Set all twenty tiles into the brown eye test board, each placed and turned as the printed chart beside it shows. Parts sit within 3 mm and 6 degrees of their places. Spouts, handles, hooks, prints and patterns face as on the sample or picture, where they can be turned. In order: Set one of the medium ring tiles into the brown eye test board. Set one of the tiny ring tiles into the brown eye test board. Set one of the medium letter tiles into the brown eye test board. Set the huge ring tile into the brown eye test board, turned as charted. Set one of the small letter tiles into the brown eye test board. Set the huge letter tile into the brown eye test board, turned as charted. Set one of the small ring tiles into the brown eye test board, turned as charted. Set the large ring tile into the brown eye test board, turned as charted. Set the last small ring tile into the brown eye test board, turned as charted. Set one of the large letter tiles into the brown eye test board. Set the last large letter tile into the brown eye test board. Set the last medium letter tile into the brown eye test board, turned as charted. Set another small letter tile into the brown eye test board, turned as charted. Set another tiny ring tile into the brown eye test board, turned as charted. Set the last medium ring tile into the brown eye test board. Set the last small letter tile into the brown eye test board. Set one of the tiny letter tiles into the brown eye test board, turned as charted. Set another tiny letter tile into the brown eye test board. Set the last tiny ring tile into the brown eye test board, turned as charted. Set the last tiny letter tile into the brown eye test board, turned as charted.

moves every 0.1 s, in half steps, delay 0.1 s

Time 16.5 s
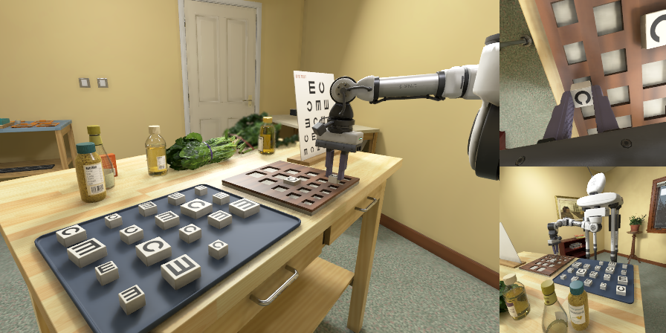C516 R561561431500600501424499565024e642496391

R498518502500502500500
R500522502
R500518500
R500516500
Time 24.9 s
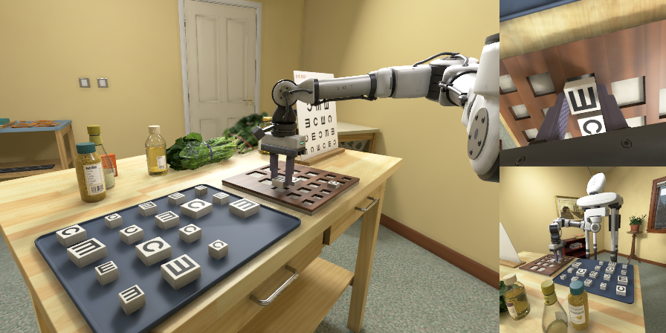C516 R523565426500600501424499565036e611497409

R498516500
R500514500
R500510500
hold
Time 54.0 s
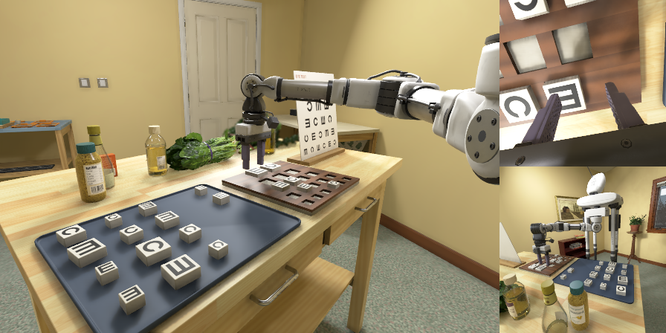C516 R503559445500600501435501424045e588506415

R456502382498502500500
R455500380
R455500380
R455500378
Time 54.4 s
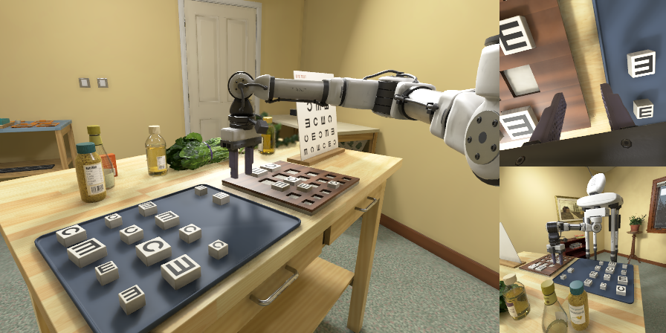C516 R494559421500600501435501424045e584505415

R455500380
R455500380500502500500
R455500380
R455500380
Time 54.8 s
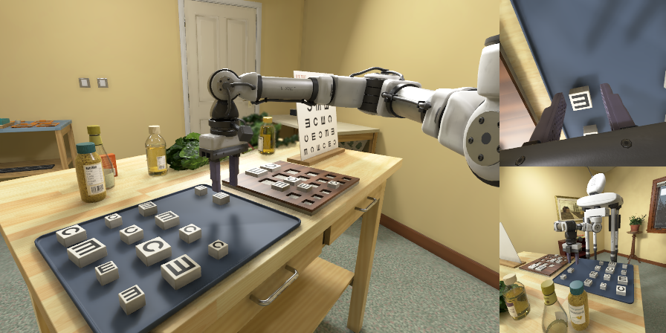C516 R485559397500600501434501425045e573504415

R456502382
R458506386
R464510398e428506485
R470512417498502500500e442512487
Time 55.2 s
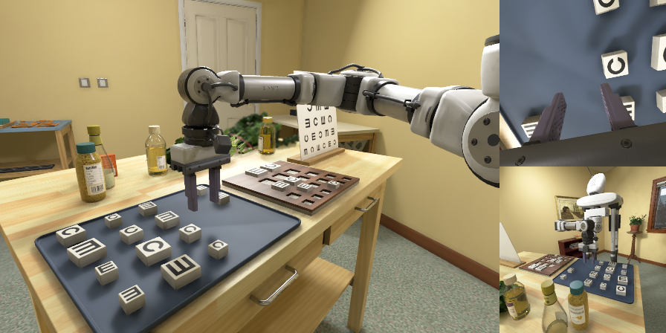C516 R476560374500600501434501425045e558503412

R479512446
R488510471
hold
hold
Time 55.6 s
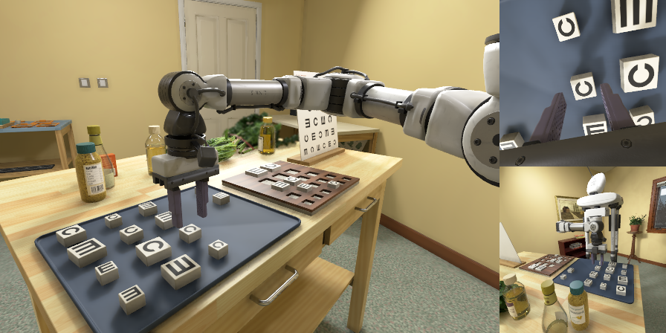C516 R474562367500600501433500426045e552505410

R500500500
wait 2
R500514500
R498528500
R500534500
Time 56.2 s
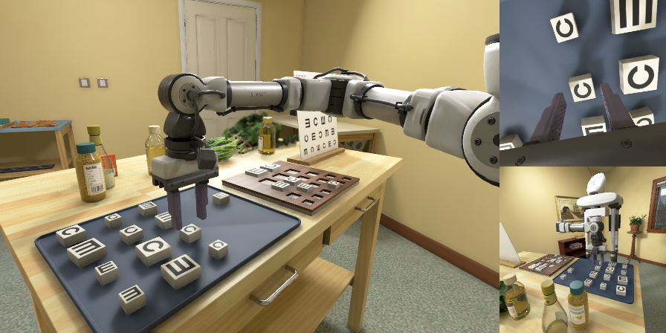C516 R473565367500600500433500426045e552506410

R500528502
R500516502
hold
R500502500
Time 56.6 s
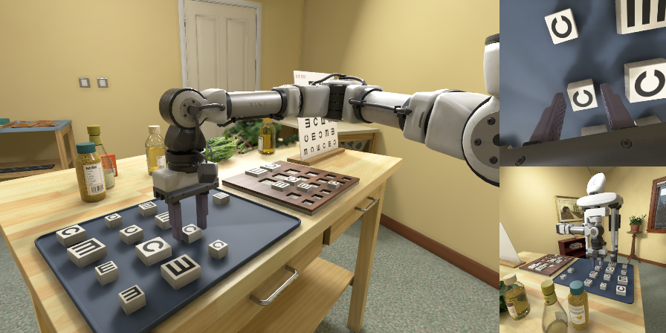C516 R473569367500600500433500426045e552508411

R500500500500500500460
R500500500500500500460
R500500500500500500460
hold
R500500500500500500463
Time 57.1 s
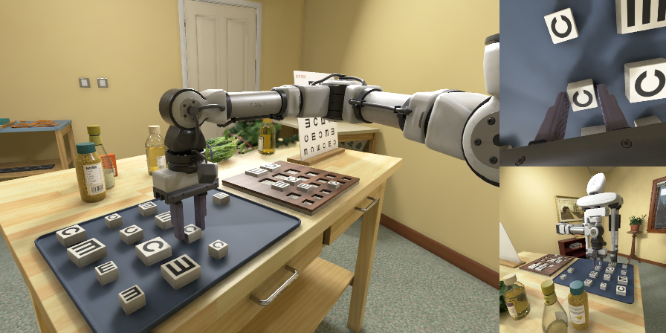C516 R473569367500600500433500426030e552508411

hold
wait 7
R500490500
R502478500
R509466507500506500500
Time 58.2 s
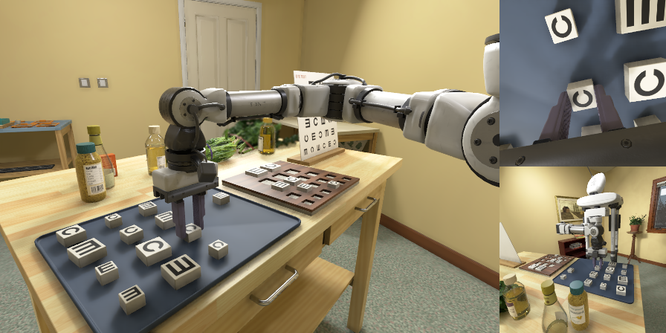C516 R473567367500600500433500426030e552507411

R520460518500512500500
R541462539500524500500
R563470557500538500500
R581482573500548500500
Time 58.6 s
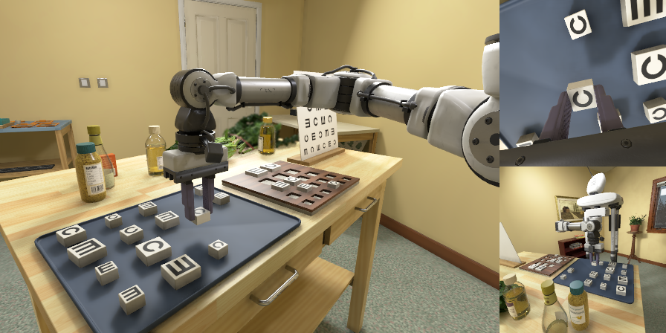C516 R481560374499600500422500437030e562503413

R590494582500554500500
R595500585500556498500
R597500585500558498500
R597500585500558498500
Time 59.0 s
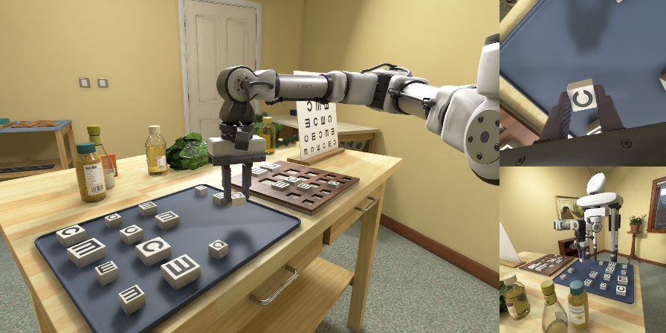C516 R500559390500600500404500471030e587502415

R595500587500558500500
R595500587500556500500e610506477
R595500587500556500500e603506471
R595500585500556498500e595506468
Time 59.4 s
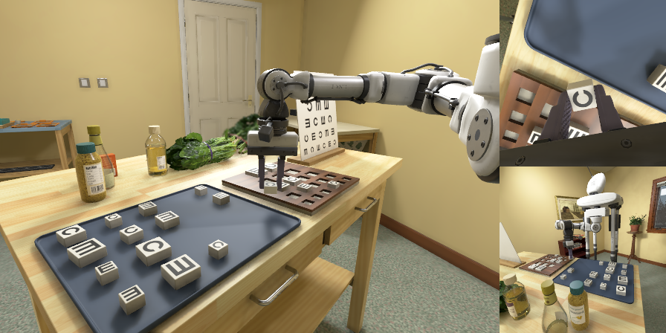C516 R519559408499600500401499510030e609503411

R595500585502558498500e585500466
R595504585502558498500e580498462
R591506584500556500500e570500463
R579508573500548500500
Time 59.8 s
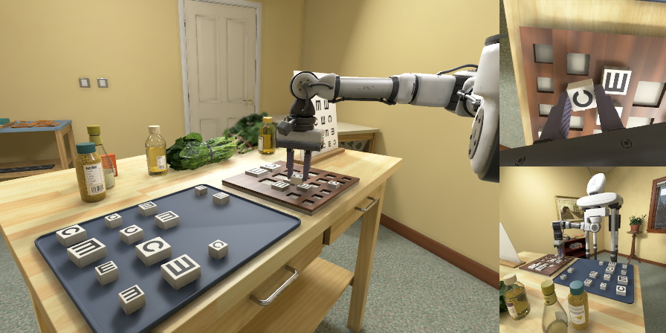C516 R538559425500600500412500548030e626503403

R566508561500538500500
R543510539502524500500
R523508521502514500500
R507504507
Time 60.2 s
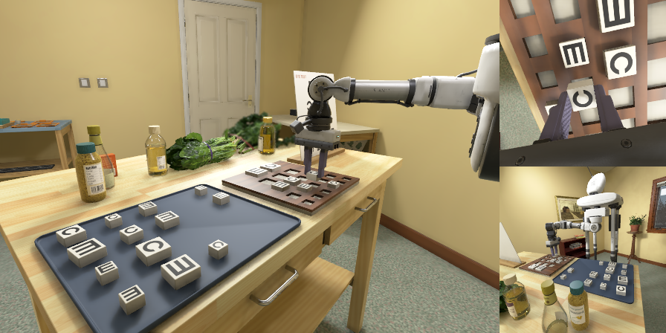C516 R548561434500600501424499565030e632504400

R502502502500502498500
hold
hold
hold
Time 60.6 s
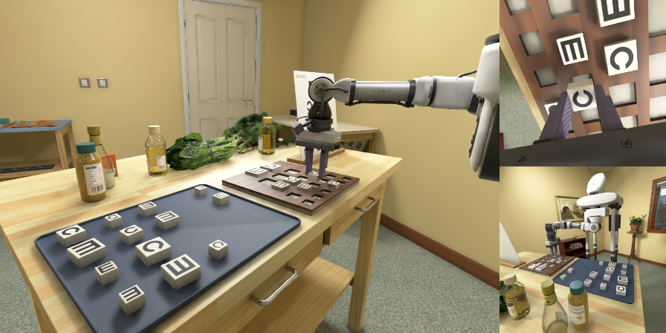C516 R548561434501600501424500565030e631504400

R498510500
R498518500
R498524498
R500520498
R500518498
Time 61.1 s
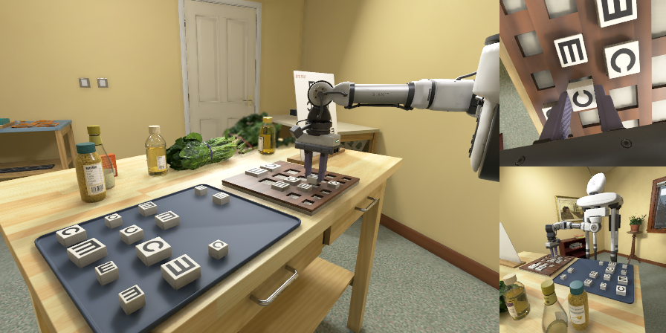C516 R548565434501600501424500565030e631505400

R500514500
R500510500
hold
hold
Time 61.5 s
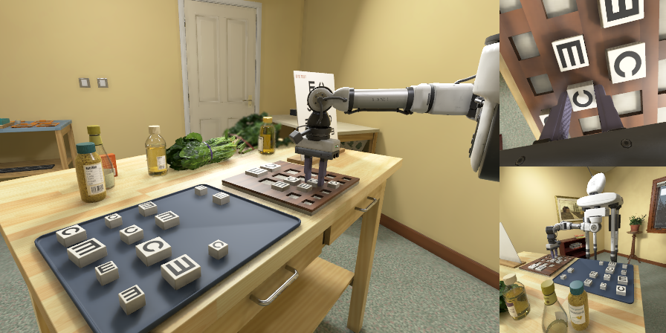C516 R548567434500600501424500565030e631506400

R500500500500500500510
R500500500500500500508
hold
hold
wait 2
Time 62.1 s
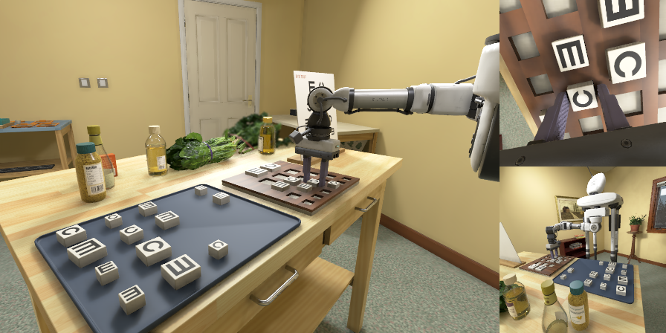C516 R548567434500600501424500565038e631506400

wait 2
R500490500
R498478500
R496466497
R486462488500500500520
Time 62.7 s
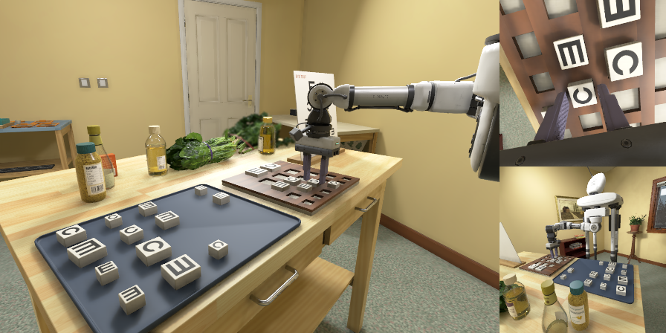C516 R548563434500600501424500565038e631504400

R468470468
R445484448
R423494427500502500500
R407500412
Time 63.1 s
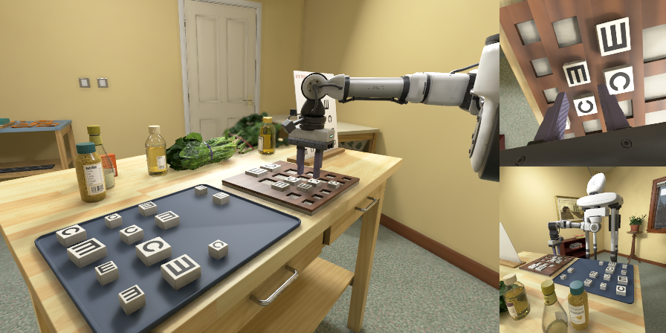C516 R538559424500600501424500566038e625501403

R400500405500504500500
R400500405
R400500405498504502500e401496534
R400500403e393502531
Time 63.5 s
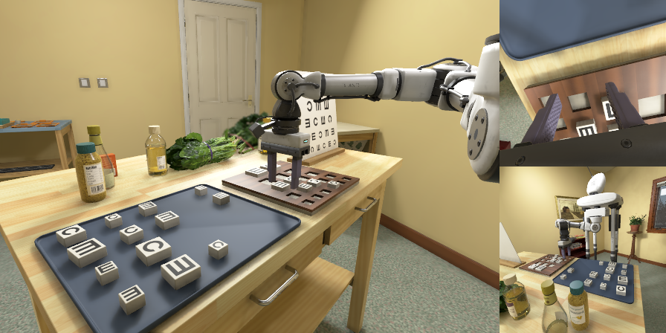C516 R517559405500600501426499567058e607499411

R398500403498502500500
R398500403500502500500
R398502405
R398500405500504502500
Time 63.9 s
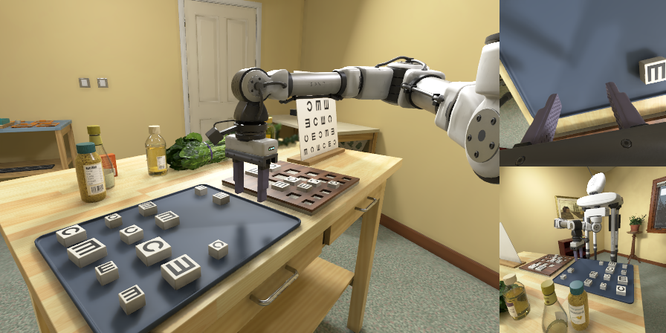C516 R497559386500600501427500568058e582498414

R398500405
R398500405
R400502405500502500500
R402506407
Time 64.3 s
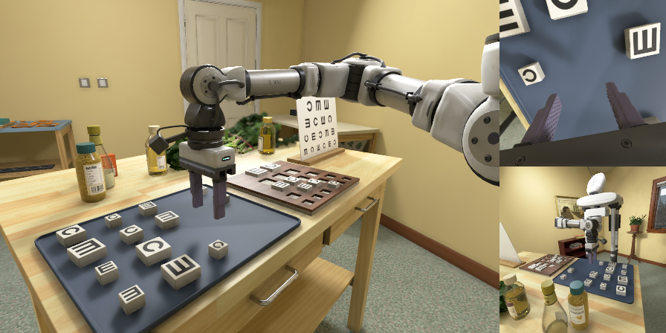C516 R477559367500600501428500570058e555497410

R414510418500502502500
R430512434500502502500
R455510459
R475508479
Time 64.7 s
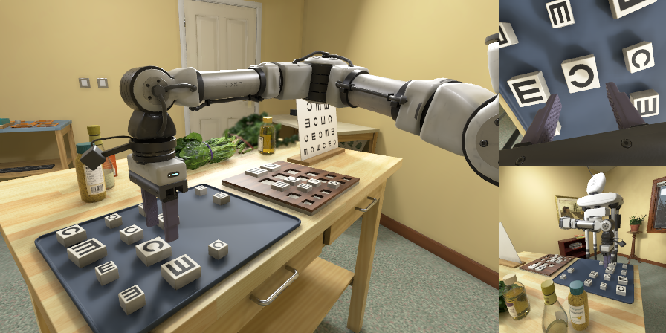C516 R462562353500600501429499571058e537498402

R491504493
hold
R500500500
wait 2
R500516502
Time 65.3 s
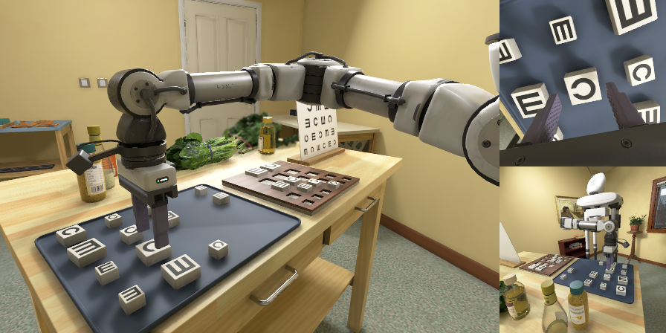C516 R461562352499600501429499571058e536498402

R500530502
R500534502
R498526500
R500516498
